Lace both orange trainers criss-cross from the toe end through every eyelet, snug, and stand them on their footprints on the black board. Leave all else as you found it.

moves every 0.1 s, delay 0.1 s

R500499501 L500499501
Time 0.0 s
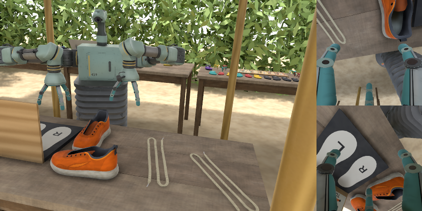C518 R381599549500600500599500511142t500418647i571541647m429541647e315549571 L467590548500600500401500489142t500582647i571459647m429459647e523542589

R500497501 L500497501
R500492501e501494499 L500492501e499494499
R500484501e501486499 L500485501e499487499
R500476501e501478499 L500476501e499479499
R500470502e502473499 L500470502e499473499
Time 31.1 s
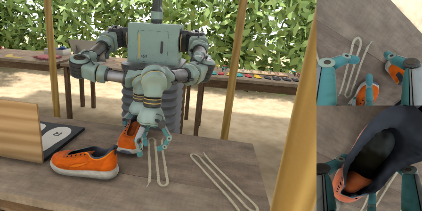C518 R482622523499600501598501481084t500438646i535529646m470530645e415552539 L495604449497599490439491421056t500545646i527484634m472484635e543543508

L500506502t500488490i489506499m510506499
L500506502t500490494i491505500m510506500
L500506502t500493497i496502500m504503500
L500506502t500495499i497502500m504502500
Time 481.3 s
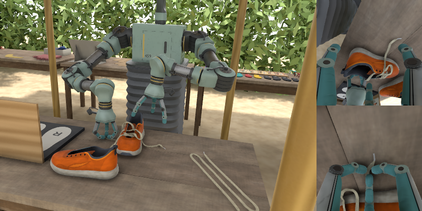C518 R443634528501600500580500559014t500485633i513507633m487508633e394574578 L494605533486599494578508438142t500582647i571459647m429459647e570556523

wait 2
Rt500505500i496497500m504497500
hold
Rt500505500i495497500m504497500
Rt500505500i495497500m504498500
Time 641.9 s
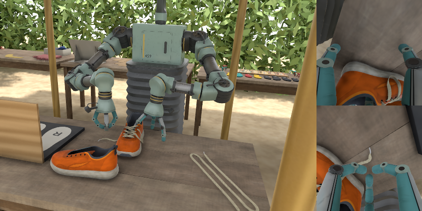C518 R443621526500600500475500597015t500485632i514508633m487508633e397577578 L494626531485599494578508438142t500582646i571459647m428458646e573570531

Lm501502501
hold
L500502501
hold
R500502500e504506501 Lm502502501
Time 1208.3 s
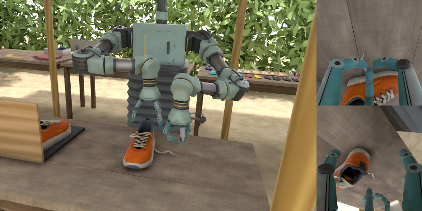C518 R494605525507600493600493503142t500418647i571541646m429541647e420545530 L523616488500600500515500401013t500517632i512493632m488493632e584564522

R479498495499491499500 L492503511500517500500
R479498494499491499500 L492503511500517500500
R479498494498491500500 L492503511500517500500e492510503
R480498493498491500500 L492503511500517500500
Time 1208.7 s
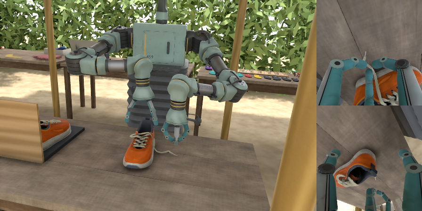C518 R487605523509599492599492513142t500418647i571541646m429541647e412547534 L520618491500600500495500400013t500515633i512492632m487492632e583567523

R480498493498491500500 L492503511500517500500
R480498492498491500500 L492504511500517500500
R480498492498491500500 L492504511500517500500
R481498492498491499500 L492504511499517500500
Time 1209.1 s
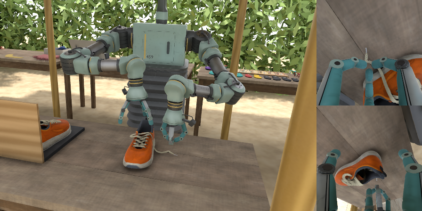C518 R480605520510599491597492524142t500418647i571541646m429541647e406547538 L518619495500600500475500403013t500515633i512492632m487492633e581570524

R481498492498491499500 L493503511499517500500
R482498492498491500500 L493503511500516500500
R487498495 L495502508500512500500
hold
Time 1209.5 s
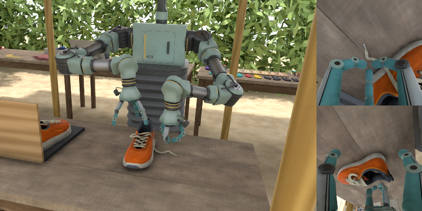C518 R474605517512599490594492535142t500418647i571541646m429541647e400548542 L515621498500600500456500410013t500515633i512492632m487492633e580572525

R499499500500499500500
hold
hold
hold
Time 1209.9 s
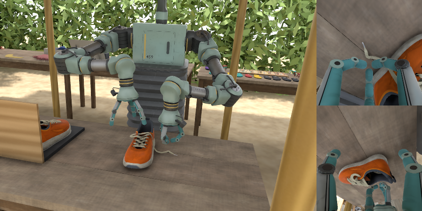C518 R472605516512599490593493537142t500418647i571541646m429541647e398548543 L515622499500600500451500413013t500515633i512492632m487492633e580572525

L500498501
hold
L501498501
R501498501 L501499500
hold
L501499500
hold
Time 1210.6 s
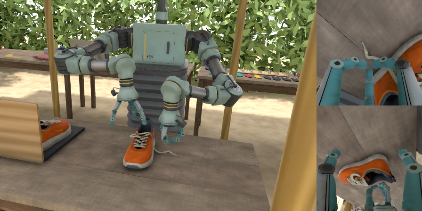C518 R472604516512599490592493537142t500418647i571541646m429541647e398548542 L515622499500600500451500413013t500515633i512492632m487492633e580572525

hold
L503517504500503500500
L505533506500506500500e497527518
L505536506500506500500e496529520
L502524504500504500500
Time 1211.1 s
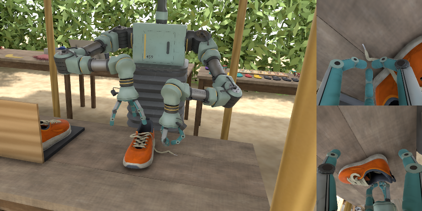C518 R472604516512599490593493537142t500418647i571541646m429541647e399548542 L516626499500600500449500414013t500515633i512492632m487492633e580576527

L501512501
L500508502
hold
L500501501
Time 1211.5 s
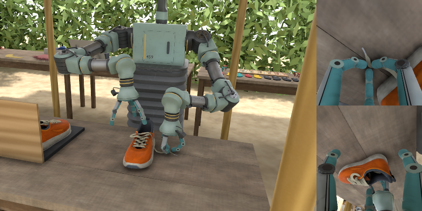C518 R472604516512599490593493537142t500418647i571541646m429541647e399548542 L516633500500600500446500416013t500515633i512492632m487492633e579581531

hold
hold
Lt500495500i496503500m504503500
hold
Lt500495500i496503500m504503500
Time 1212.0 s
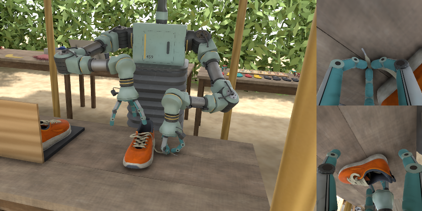C518 R472604516512599490593493537142t500418647i571541646m429541647e399548542 L516634500500600500446500416009t500512633i511494633m489494633e579581532

Lt500495500i496503500m505502500
Lt500495500i496502500m505502500
L500499501t500495500i496502500m505503500
L500500501t500494499i495503499m505503499
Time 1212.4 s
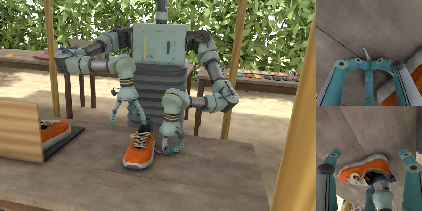C518 R472604516512599490593493537142t500418647i571541646m429541647e399548542 L516634500500600500446500416000t500507634i507496633m493495634e579581532

Lt500496499i495503499m502501498
L501501501t500497498i497502498m504503497
Lt500494496i494504495m507505495
Lt500493495i492505494m509506493
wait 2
L500488501500490500500
L500473499500481500500
